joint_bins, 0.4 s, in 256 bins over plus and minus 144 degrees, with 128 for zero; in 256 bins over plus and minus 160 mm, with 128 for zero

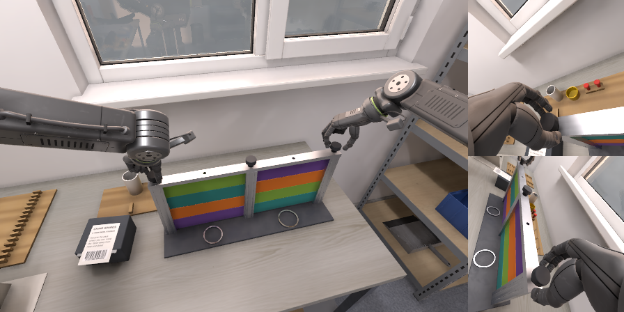R joints 93 45 -98 53 128 -68 -63, 635 -302 261, -1 -1 -100, 44 90 -1, 32, tips 12 17 104, 20 62 106, 5 61 105, -8 34 53, -18 33 47. L joints 119 35 -128 112 70 -78 119, 529 188 261, 0 -1 -100, -75 -66 1, 32, tips 13 -17 105, 20 -61 106, 5 -61 105, -8 -34 54, -18 -33 49. Torso joints 737. Base. Head -1 41. Camera 139 -3 664, 75 -1 -66, -2 -100 0

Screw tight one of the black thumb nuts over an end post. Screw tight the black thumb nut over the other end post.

128 127 128 127 129 127 126 101 128 128 128 128 128 128 128 128 128 128 128 129 128 128 129 130 126 126 128 130 129 130 101 128 128 128 128 128 128 128 128 128 128 128 129 128 128 129 129 128 128 128 128 128
